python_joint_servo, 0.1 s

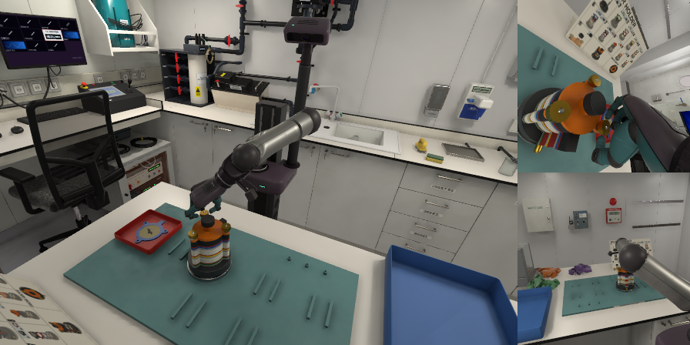R joints -65 54 -78 83 20 57 24, 585 75 164, -19 -29 -94, 85 -53 -1, 20, tips 17 23 106, 17 71 107, 7 44 74, -10 40 66, -21 38 59. Torso joints 696. Base. Camera 1087 473 661, -81 -35 -47, -43 90 6
arm.servo_j([-1.136, 0.939, -1.367, 1.454, 0.345, 1.001, 0.412])
arm.gripper.move(0.020)
arm.move_thumb(0.017, 0.023, 0.106)
arm.move_index(0.017, 0.071, 0.107)
arm.move_middle(0.007, 0.044, 0.074)
arm.move_ring(-0.010, 0.040, 0.066)
arm.move_little(-0.021, 0.038, 0.059)
torso.move(0.696)
base.move(0.000, 0.000, 0.000)

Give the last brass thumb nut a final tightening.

arm.servo_j([-1.170, 0.709, -1.245, 1.649, 0.316, 0.645, 0.024])
arm.move_index(0.016, 0.072, 0.108)
arm.move_little(-0.021, 0.039, 0.059)
